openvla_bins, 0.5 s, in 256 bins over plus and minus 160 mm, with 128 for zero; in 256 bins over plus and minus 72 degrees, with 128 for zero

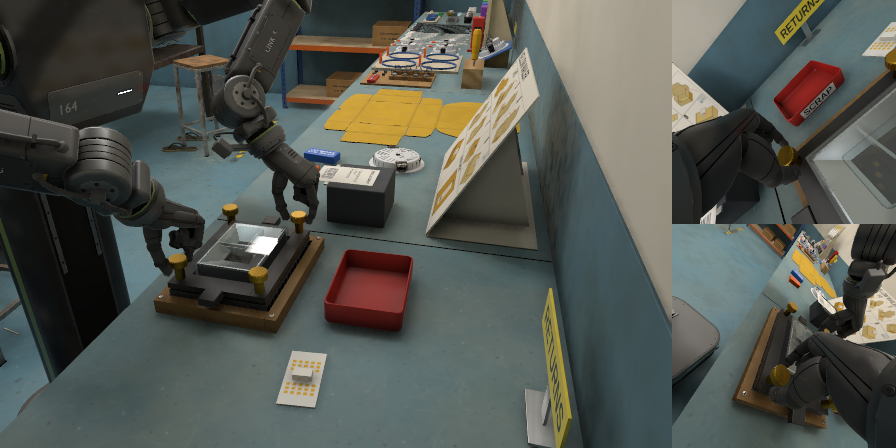R -225 53 746, 0 89 46, 48 -40 78, 16, tips 11 22 104, 12 62 106, 6 37 53, -9 36 47, -18 35 42. L -62 -13 864, 0 88 48, -96 -14 26, 17, tips 12 -18 104, 12 -58 106, 6 -38 53, -9 -36 47, -18 -35 43. Base. Camera 473, -1 -88 -47

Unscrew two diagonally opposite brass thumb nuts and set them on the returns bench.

128 127 128 129 194 163 67 129 126 128 129 128 127 128 128 134 128 127 132 128 127 132 129 127 128 129 194 164 67 128 128 128 128 125 127 128 129 135 128 129 133 127 128 132 128 128 128
